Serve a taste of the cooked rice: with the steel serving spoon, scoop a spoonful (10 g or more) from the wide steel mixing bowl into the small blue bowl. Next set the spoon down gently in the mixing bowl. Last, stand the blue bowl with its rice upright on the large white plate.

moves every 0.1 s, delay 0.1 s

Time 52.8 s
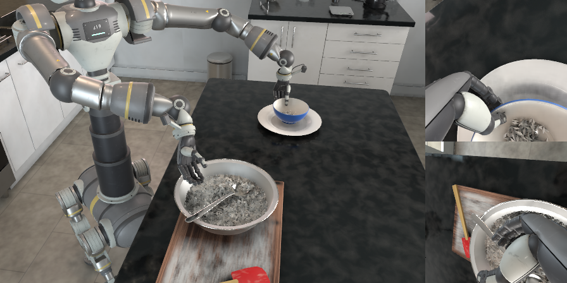C535 R491663454562518424461591490046t512510604i518568605m504568605r489569602l477570592e400619494 L582706621509582443507443418000t512467603i518456605m503455605r489458602l476459592e510621647

R490471511 L500505501
R494481507 L500503500t502469482m500507497
R497491504
L500500500500500501500
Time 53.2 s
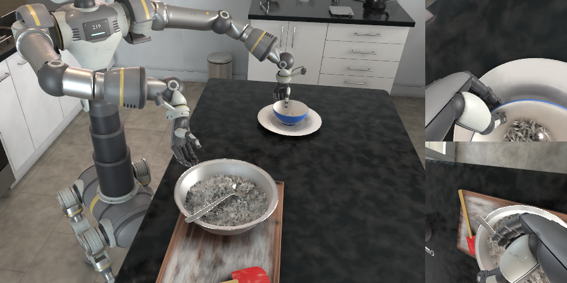C535 R488652459562518424461592490046t512510604i518568605m504568605r489569602l477570592e396612490 L582708622509582443507442419000t512467604i518457605m504455605r489458602l476459592e510623645

hold
hold
hold
hold
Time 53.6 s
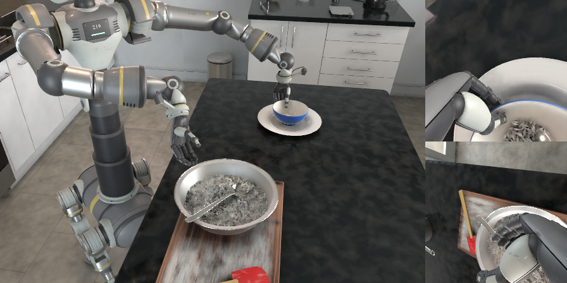C535 R488652459562518424461591490046t512510604i518568605m504568605r489569602l477570592e395612490 L582708621508582443507443418000t512467604i518457605m504455605r489458602l476459592e510623645

hold
hold
hold
hold
